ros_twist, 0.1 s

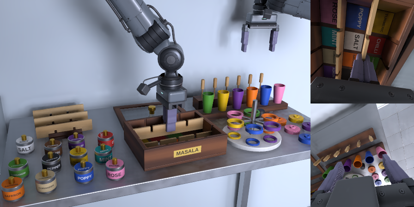R 377 -5 217, 0 0 -100, 0 -100 0, 94. L 84 353 55, 0 0 -100, 96 28 0, 5. Base. Camera -786 469 479, 92 -8 -37, -8 -100 0

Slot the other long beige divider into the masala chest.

right_twist: {linear: {x: 0.000, y: 0.000, z: 0.000}, angular: {x: 0.00, y: 0.00, z: 0.00}}
right_gripper: {position: 0.094}
left_twist: {linear: {x: -0.001, y: 0.005, z: -0.055}, angular: {x: 0.00, y: 0.00, z: 0.00}}
left_gripper: {position: 0.000}
cmd_vel: {linear: {x: 0.000, y: 0.000}, angular: {z: 0.00}}
